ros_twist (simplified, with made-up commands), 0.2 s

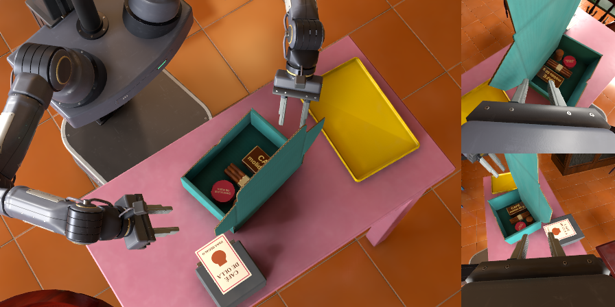R 566 -259 256, 36 62 -69, 89 -46 5, 40. L 589 128 189, 36 -54 -76, -85 -53 -3, 40. Base. Camera 960 -419 1813, -24 22 -94, 72 69 -2

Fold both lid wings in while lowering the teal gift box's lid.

right_twist: {linear: {x: 0.110, y: 0.014, z: 0.012}, angular: {x: -0.15, y: 0.10, z: 0.60}}
right_gripper: {position: 0.040}
left_twist: {linear: {x: -0.012, y: 0.193, z: 0.073}, angular: {x: 0.07, y: 0.05, z: -0.71}}
left_gripper: {position: 0.040}
cmd_vel: {linear: {x: 0.000, y: 0.000}, angular: {z: 0.00}}
